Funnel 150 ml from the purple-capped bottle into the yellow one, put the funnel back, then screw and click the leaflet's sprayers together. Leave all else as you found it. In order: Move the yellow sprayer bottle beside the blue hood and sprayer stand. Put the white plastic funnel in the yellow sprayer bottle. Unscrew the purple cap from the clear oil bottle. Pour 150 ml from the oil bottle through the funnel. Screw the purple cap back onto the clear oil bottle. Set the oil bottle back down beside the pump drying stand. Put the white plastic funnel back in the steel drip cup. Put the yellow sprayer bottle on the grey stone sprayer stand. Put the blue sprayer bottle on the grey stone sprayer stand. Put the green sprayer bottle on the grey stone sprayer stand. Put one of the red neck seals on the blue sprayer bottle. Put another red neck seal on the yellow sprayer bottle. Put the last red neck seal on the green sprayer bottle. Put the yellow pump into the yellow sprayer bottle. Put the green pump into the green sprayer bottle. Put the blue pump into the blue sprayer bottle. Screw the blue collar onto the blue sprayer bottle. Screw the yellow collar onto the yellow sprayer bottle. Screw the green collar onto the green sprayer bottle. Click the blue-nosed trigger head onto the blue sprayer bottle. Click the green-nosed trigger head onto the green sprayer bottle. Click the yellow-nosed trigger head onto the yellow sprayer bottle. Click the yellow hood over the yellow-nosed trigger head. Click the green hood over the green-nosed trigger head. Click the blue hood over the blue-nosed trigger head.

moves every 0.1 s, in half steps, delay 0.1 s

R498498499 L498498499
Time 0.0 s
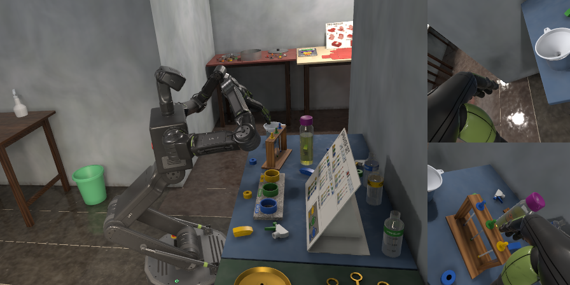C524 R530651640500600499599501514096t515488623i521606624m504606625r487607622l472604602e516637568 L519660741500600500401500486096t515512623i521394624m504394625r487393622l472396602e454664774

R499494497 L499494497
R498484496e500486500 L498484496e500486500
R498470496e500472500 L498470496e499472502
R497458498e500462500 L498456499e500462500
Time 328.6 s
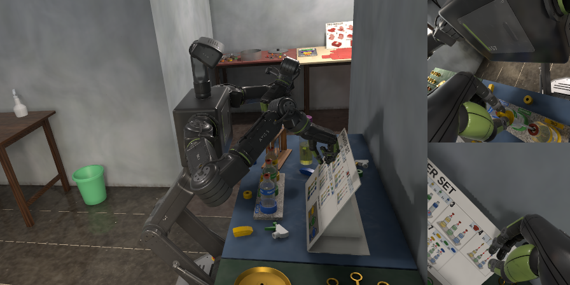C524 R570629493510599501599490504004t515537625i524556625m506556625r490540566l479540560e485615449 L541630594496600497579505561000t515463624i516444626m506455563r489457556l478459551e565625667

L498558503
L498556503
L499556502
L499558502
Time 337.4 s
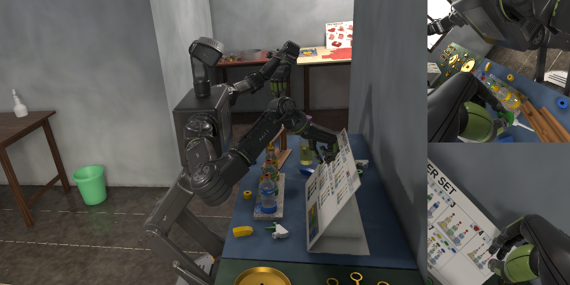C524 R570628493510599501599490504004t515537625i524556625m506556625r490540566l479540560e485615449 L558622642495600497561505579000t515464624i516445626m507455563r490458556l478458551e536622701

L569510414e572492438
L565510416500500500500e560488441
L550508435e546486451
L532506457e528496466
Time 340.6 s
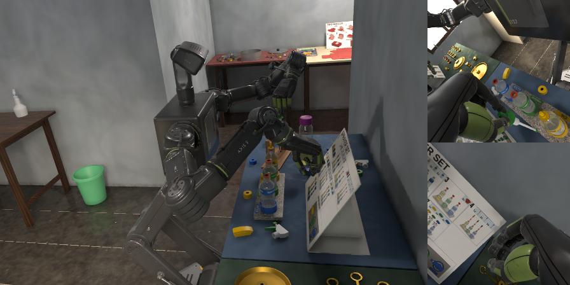C524 R555629478510600500599490504004t515537625i524556625m506556625r490540566l479540560e470615434 L551623589495600497561505579000t516464624i517445626m507455562r490458556l478458551e544619664

L431486402e531478441
L439486412
L456488436
L473494465
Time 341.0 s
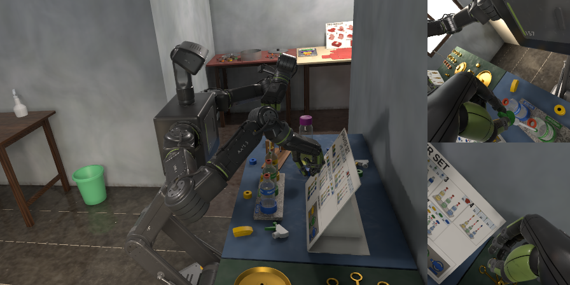C524 R555629478510599500599490504004t515537625i524556625m506556625r490540566l479540560e470615434 L538621569495600498561505579000t516464624i517445626m507455562r490458556l478458551e551615650

L487496487498498499500
hold
hold
hold
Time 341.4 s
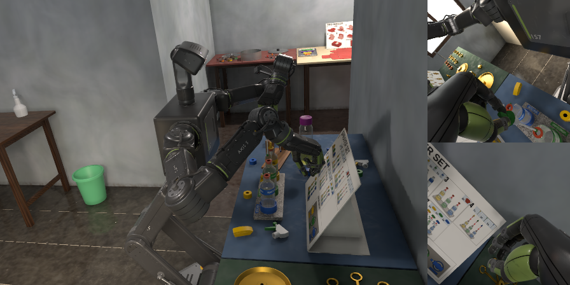C524 R555629478510600500599490504004t515537625i524556625m506556625r490540566l479540560e470615434 L535620566495600497560505580000t516464624i517445626m507455562r490458556l478458551e553614646

L498504503498500499500
L498512503497500498500
L498526503497500498500
L498538503497500498500
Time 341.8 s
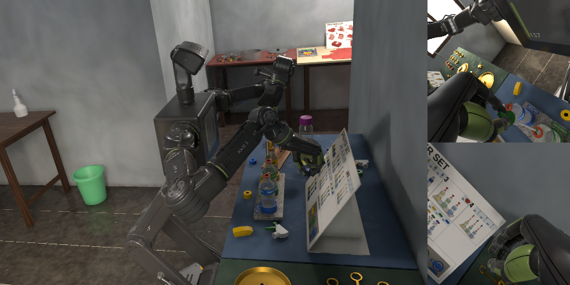C524 R555629478510599500599490504004t515537625i524556625m506556625r490540566l479540560e470615434 L535622566496600496560505580000t516464624i517445626m507455562r490458556l478458551e552615647

L498550503
L498556503
L498558503
L499558502
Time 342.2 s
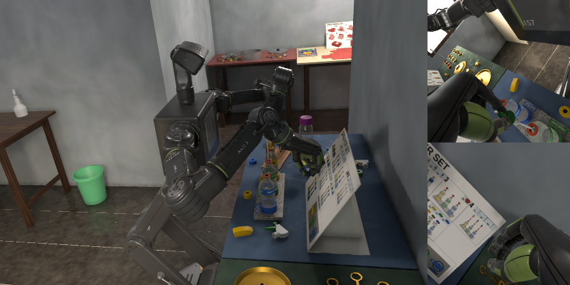C524 R555629478510600500599490504004t515537625i524556625m506556625r490540566l479540560e470615434 L535634566497600495560506580000t516464624i517445626m507455562r490458556l478458551e551622650

L499556502e490526515
L498558503
L498556503
L499556502
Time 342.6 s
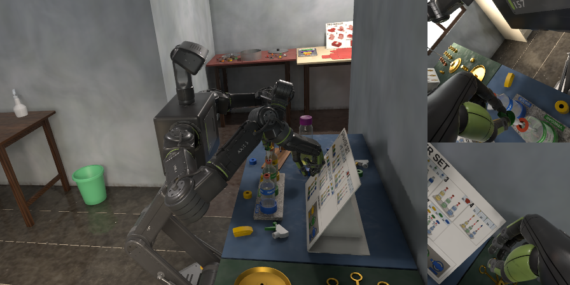C524 R555629478510600500599490504004t515537625i524556625m506556625r490540566l479540560e470615434 L535647566497600495560506580000t516464624i517445626m507455562r490458556l478458551e549628653

L499546502
L498536503
L498524503
L499516502
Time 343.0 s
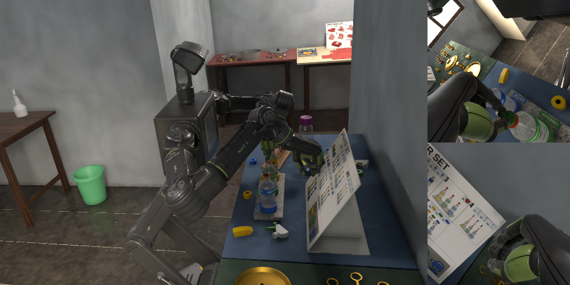C524 R555629478510600500599490504004t515537625i524556625m506556625r490540566l479540560e470615434 L535656566497600495560506580000t516464624i517445626m507455562r490458556l478458551e547634655

L499506502
hold
hold
Lt501492498i500508498
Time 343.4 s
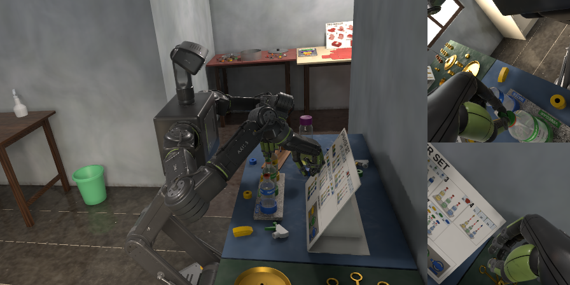C524 R555629478510599500599490504004t515537625i524556625m506556625r490540566l479540560e470615434 L535658566497600495560506580000t516464624i517445626m507455562r490458556l478458551e546635655

Lt501500500i500501500
Lt500502500i500498500
Lt500504500i500496500
Lt500510500i499488499m500501503r500501502l500501501
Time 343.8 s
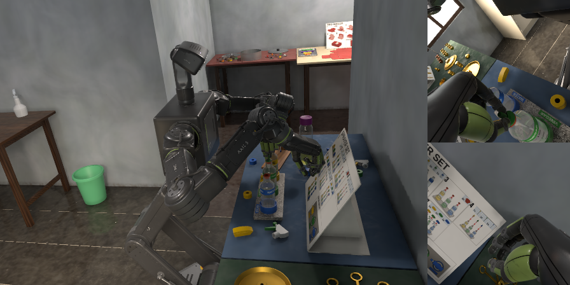C524 R555629478510600500599490504004t515537625i524556625m506556625r490540566l479540560e470615434 L535658566497600495560506580002t516466624i517444626m507455562r490458556l478458551e546635655

Lt499512500i498486499m500501505r500503503l501503503
Lt499506500i498491499m500503506r500502506l500501504
Lt499500500i499498500m499501507r500501504l501501503
L499492502m499500506r500500503l500499504
